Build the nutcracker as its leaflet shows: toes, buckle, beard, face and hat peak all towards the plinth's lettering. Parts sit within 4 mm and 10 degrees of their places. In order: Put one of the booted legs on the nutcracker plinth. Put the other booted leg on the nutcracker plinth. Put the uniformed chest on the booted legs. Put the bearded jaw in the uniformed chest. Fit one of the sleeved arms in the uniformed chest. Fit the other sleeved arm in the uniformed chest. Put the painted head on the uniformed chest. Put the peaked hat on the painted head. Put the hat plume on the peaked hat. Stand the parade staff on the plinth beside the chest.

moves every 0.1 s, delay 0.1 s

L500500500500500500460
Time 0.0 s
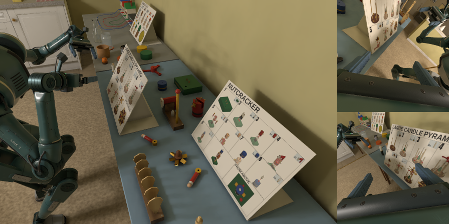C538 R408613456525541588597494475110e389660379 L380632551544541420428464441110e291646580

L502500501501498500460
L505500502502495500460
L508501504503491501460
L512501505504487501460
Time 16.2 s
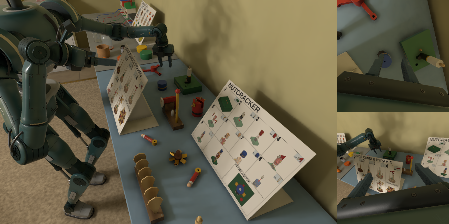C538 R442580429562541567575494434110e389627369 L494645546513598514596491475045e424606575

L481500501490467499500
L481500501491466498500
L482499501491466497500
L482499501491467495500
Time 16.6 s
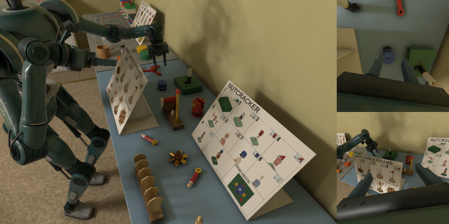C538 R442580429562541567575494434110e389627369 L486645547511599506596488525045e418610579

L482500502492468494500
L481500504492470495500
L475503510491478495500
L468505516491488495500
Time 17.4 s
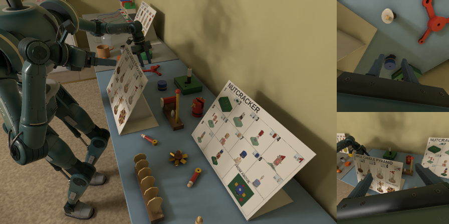C538 R442580429562540567575494434110e389627369 L464647556523597489572491569045e389608597

L476505514494506499500e466478514
L478505513494505499500e467504502
L478505514495505499500e466524493
L476505516495505499500e465525490
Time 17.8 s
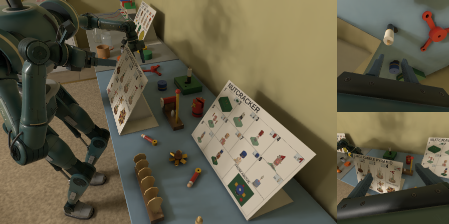C538 R442580429562541567575494434110e390627369 L455649562523595478577496563045e374599603

L473506517494505500500e463523488
L473506517494505500500
L483504511
hold
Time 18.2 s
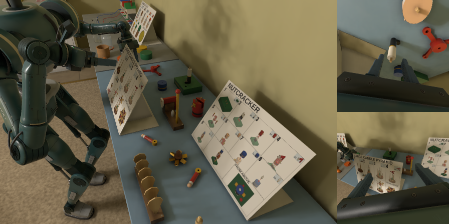C538 R442580429562541567575494434110e389627369 L444651569523592468582500557045e359609599

hold
hold
L503508496500504500500
L506517491500506500500
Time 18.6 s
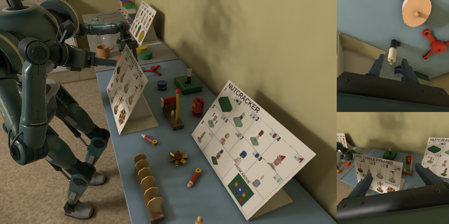C538 R442580429562541567575494434110e389627369 L444651569522592468582500557045e357610598

L508524488499506500500
L507527488499504500500
L506524490
L504518492
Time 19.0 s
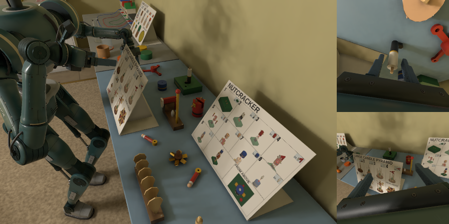C538 R442580429562541567575494434110e389627369 L447662564519592466587501550045e362611598

L502510496
hold
L500500500
L500500500500500500465
hold
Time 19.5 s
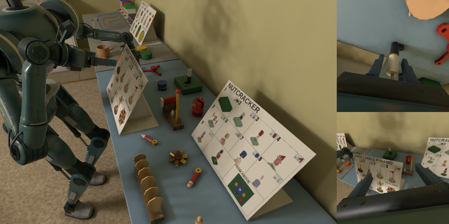C538 R442580429562541567575494434110e389627369 L448665563519592466586500550045e363612598

hold
hold
hold
hold
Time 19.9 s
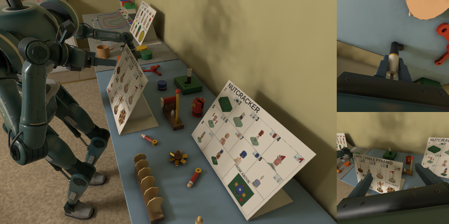C538 R442580429562541567575494434110e389627369 L448665563519592466586500550024e363612598

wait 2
L500496500500501500500
L501492500500503500500
L503489502501507499500
L505488504501511499500
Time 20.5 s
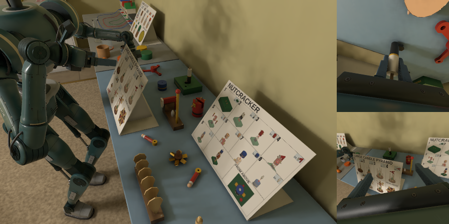C538 R442580429562541567575494434110e389627369 L448663563518592466588500547023e364612598

L507489505500517499500
L508490506500522498500
L510490507500526498500
L511489508500529498500
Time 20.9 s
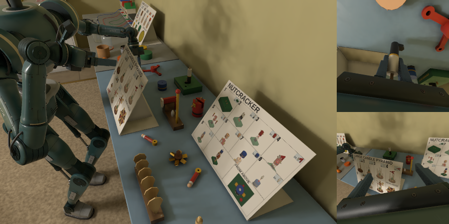C538 R442580429562541567575494434110e389627369 L451659565511592462598498522023e370607600

L512487509500532497500
L512487509499533497500
L513487509499533497500
L513488511499533498500
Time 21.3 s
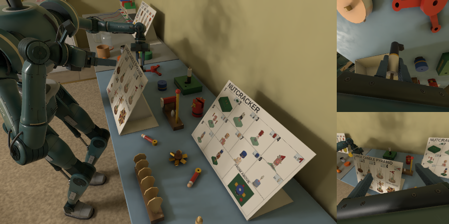C538 R442580429562541567575494434110e389627369 L456653569495591459597494476023e382604601

L510489516500534498500
L507489523500534498500e529494493
L504491531501534499500e524483498
L502492539502533500500e522477500
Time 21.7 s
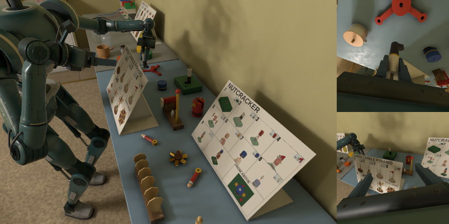C538 R442580429562541567575494434110e389627369 L459648577478591465574492433023e395604597

L501492544503533499500e519478500
L501492545503534499500e516481498
L501493544502533499500e514486497
L502493542502532499500e512489497
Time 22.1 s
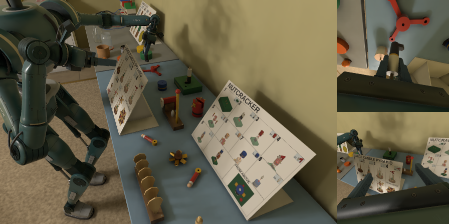C538 R442580429562541567575494434110e389627369 L460645595466592481534494406023e403595596

L502494537502529498500
L502495533502526498500
L501496527501521499500
L501497519501515500500
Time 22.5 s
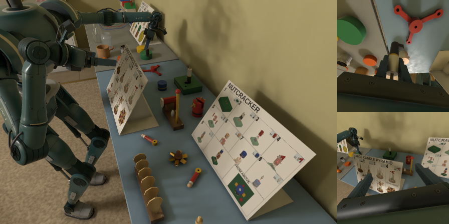C538 R442580429562541567575494434110e390627369 L460643610463593497495495400023e407591595

L501498510501508500500
L501500503
L501500500500501499500
hold
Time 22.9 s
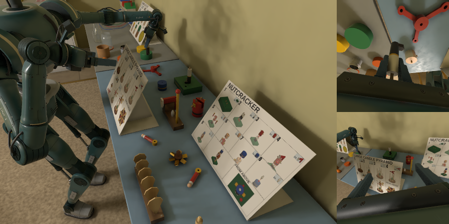C538 R442580429562541567575494434110e390627369 L461642614463593502485496401023e408591595

L500500500500500500500
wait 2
B500499499
B501495489
B504487472
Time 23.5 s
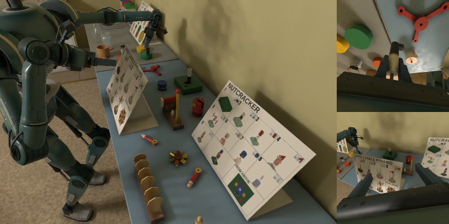C538 R442580429562541567575494434110e390627369 L461642614464593502484496401023e408591595

B507479455
B508473445
B508473443
B507477450
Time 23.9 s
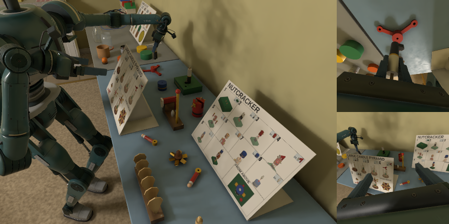C538 R438580411570541559567494426110e379627357 L477642592464593506473496404023e423591580

B505485467
B503493485
B503495486
B507489472
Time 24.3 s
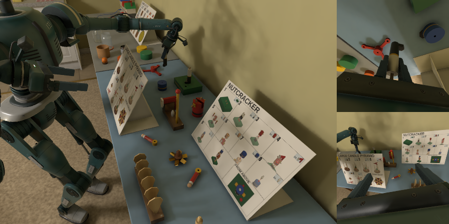C538 R432580394575540552559494419110e367627347 L491642570465593510463496407023e435591564

B511480454
B514475445
B514475443
B512480452
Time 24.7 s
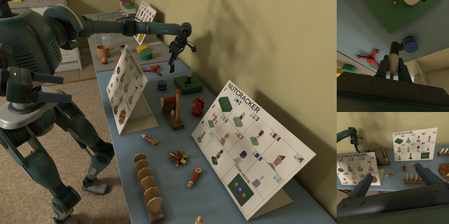C538 R425580378581541543549494413110e356627338 L504642546466593514453496412023e448591546

B508487469
hold
hold
hold
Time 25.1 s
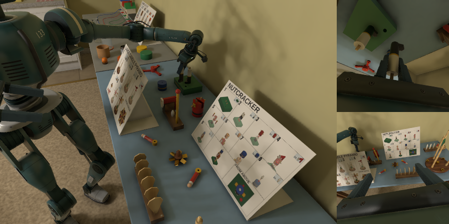C538 R418580363585540534540494408110e345627331 L513642523468593518444496417023e458591528

hold
hold
hold
hold
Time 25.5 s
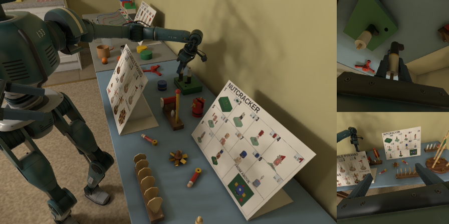C538 R418580365585541535540494409110e346627332 L513642524468593517444496417023e457591529

L501499504500503500500
L502498510500506501500
L504497521500512502500
L507497530500517503500
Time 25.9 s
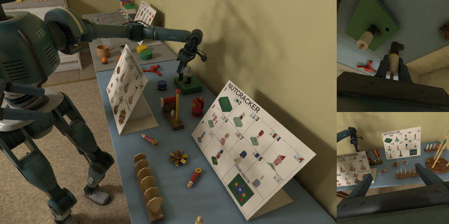C538 R418580365585541535540494409110e346627332 L513642526468593518441496419023e457590529

L510498537501522503500
L513500538502525502500
L517508533503525499500
L519515525502523496500
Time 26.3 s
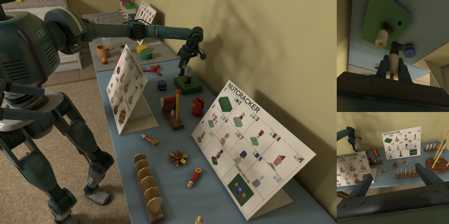C538 R418580365585541535540494409110e346627332 L517641540471592528420493440023e458588529

L517517516502518496500
L513514510501513496500
L508508504
L503502501500502499500
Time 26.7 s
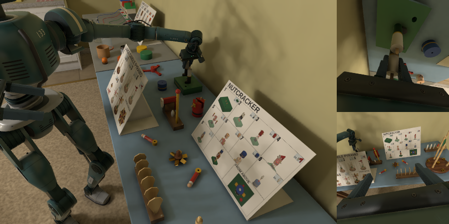C538 R418580365585541535540494409110e346627332 L524647548485592536407499463023e458590528

hold
hold
hold
L500502498
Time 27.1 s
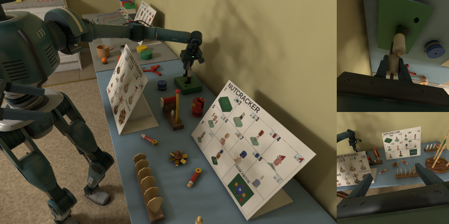C538 R418580365585541535540494409110e346627332 L525648548486592536406500465023e458590528

L500504497
L500505496500501499500
L501504495
L501503496
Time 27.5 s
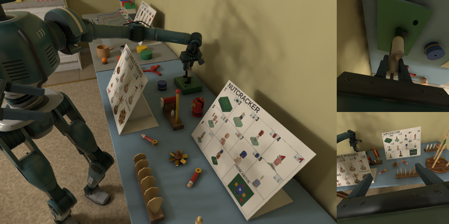C538 R418580365585541535540494409110e346627332 L525650547487592537406501466023e458590529

L501504497
L500506499
L500506500
L500506501
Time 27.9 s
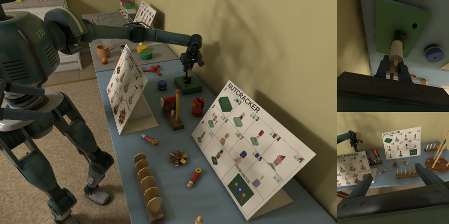C538 R418580365585541535540494409110e346627332 L525652546487592537406501466023e458591528

L500506500
L500509500
L500501501
hold
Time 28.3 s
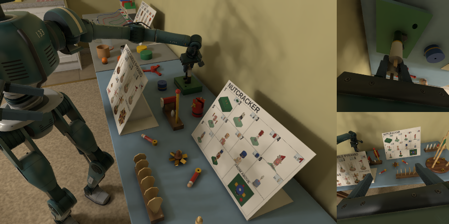C538 R418580364585540535540494409110e346627332 L525652546488592537406501466023e458591527

L500501501
hold
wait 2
L499500501500501501500
L498499502500502501500
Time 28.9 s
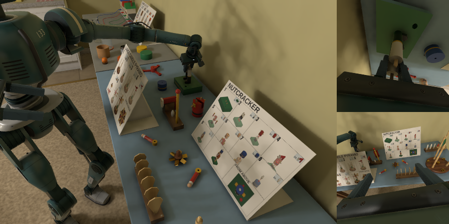C538 R418580365585541535540494409110e346627332 L525652546487592537406501466023e458591528

L499499502501502501500
L499501501
L500504499500501500500
L500505500
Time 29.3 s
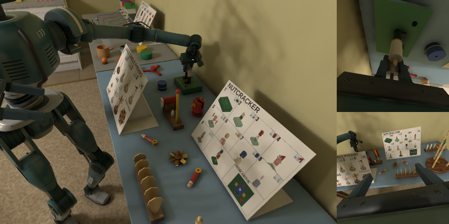C538 R418580365585541535540494409110e346627332 L525652547487592538405500468023e458591528

L500506500
L500506500
L500506500
L499506500
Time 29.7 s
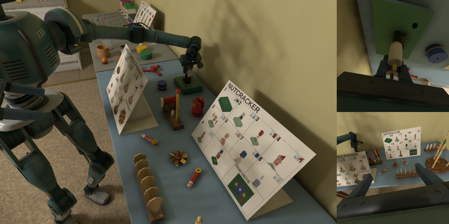C538 R418580365585541535540494409110e346627332 L525654547488592537405500469023e458592528

L499505500
hold
hold
L500501500
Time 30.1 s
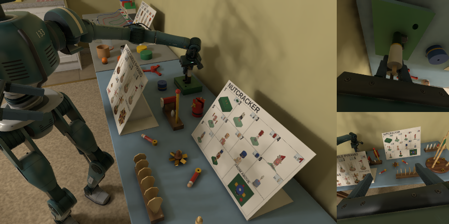C538 R418580364585540535540494409110e346627332 L525655547488592537405500469023e458592528

hold
hold
hold
L500500500
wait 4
L500500500500500500510
L500500500500500500509
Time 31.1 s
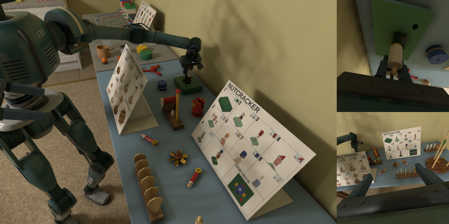C538 R418580365585541535540494409110e346627332 L525655547488592537405500469023e458592527

hold
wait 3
L501496498
L501491496
L502482492
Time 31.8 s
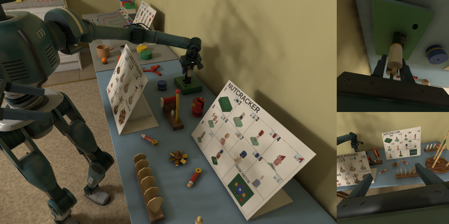C538 R418580365585541535540494409110e346627332 L525655546487592537405500469032e458592527

L503475488499499500500
L504470481498495499500
L503467473497491498540
L502464461495485497540
